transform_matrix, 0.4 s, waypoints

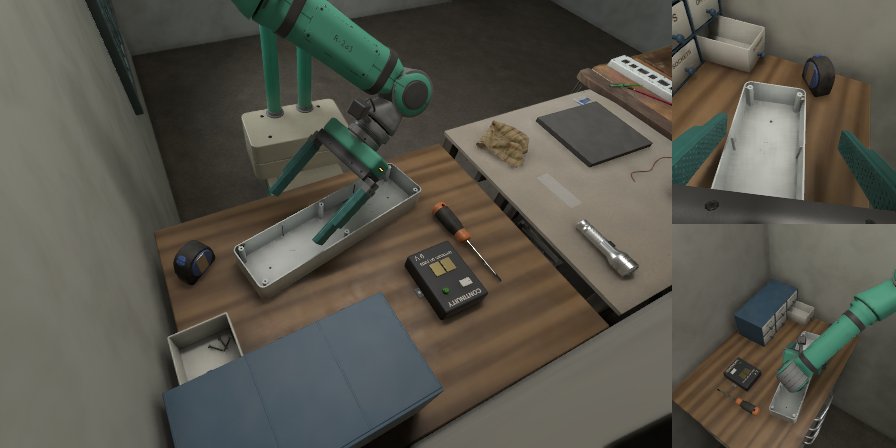R 552 -250 92, 25 -77 -59, -95 -30 0, 126. Camera 955 -360 613, -55 25 -80, 35 94 6
matrix: 0.178 -0.953 0.246 0.552 -0.566 -0.304 -0.767 -0.250 0.805 -0.003 -0.593 0.092; gripper: 0.126

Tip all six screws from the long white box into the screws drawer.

matrix: 0.175 -0.953 0.246 0.513 -0.556 -0.302 -0.774 -0.337 0.812 -0.001 -0.583 0.091
